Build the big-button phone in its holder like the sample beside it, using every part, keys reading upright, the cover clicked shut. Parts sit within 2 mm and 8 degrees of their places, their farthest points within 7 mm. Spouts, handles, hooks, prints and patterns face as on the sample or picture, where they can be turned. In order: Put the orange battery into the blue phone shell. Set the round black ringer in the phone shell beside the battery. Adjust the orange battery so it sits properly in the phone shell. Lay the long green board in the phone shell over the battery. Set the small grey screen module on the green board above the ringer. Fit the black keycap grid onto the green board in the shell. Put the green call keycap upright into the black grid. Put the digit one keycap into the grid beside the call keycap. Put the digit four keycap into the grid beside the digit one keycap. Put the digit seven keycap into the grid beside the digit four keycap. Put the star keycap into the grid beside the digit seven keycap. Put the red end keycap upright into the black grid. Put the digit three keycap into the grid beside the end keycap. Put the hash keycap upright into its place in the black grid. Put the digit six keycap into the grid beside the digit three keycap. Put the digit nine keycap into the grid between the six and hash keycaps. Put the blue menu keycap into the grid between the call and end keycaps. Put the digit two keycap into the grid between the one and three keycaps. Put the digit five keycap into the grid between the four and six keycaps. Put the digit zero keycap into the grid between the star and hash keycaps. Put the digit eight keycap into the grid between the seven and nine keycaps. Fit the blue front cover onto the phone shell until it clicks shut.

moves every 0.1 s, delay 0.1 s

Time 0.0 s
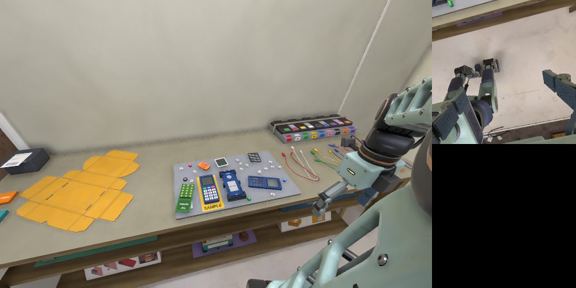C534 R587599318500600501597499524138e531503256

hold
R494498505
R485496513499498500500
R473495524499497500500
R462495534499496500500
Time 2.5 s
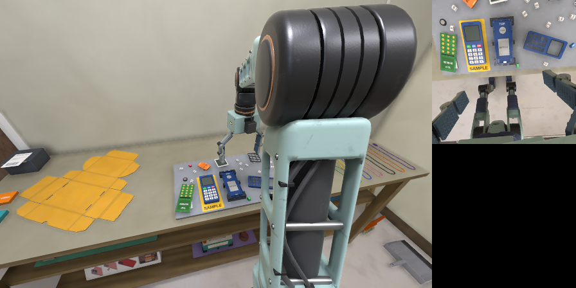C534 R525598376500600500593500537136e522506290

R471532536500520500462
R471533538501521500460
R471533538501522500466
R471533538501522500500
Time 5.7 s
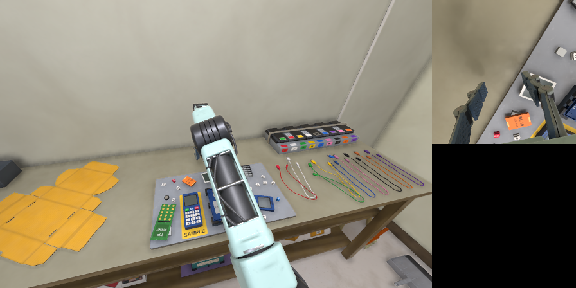C534 R487642427500600500582500443073e499555342

R494502491
R487503480
R479504467
R474506458500501500500
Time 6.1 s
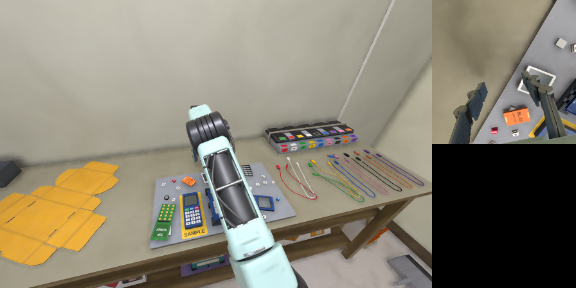C534 R483644421500600501582501443073e497551339

R472507455
R473507457
R480506468
R488504481
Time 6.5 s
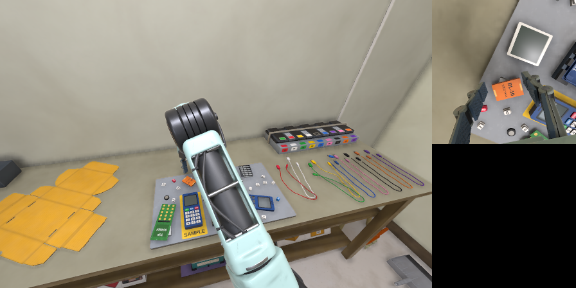C534 R471647403500600501582501443073e490539327

R495503492
R499501498
hold
hold
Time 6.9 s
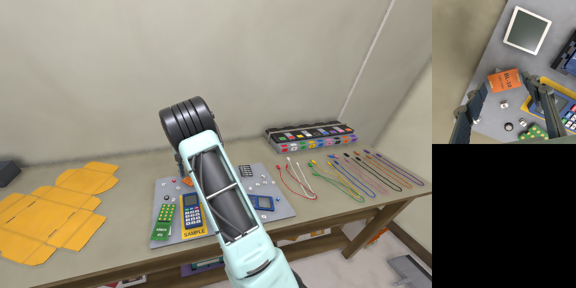C534 R469648400500600501582501443073e488537324

R500504500
R500508499
R500509499
R500507500
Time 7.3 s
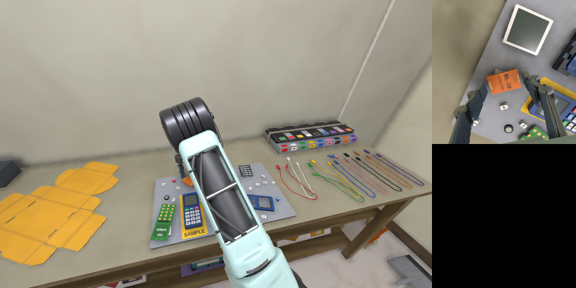C534 R469650399500600500582501443073e488538325

hold
R500501500500500500486
hold
hold
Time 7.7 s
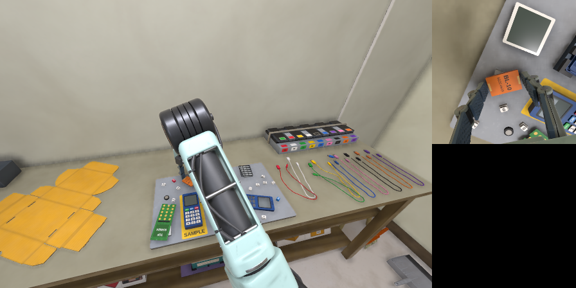C534 R469651399500600500582500443066e488539325

hold
R501499499500499500500
R505493495500491500500
R510486490500481500500
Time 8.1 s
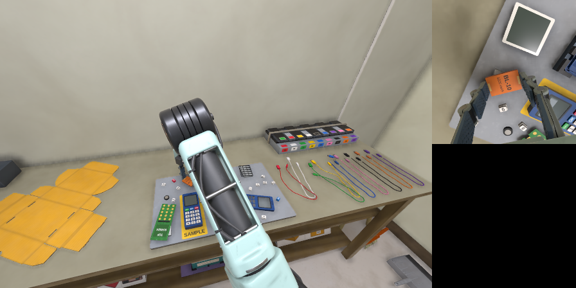C534 R470651399500600500583500445062e488539325

R517484483500469500500
R522487478499459500500
R524489475499454500500
R525491474499454500500
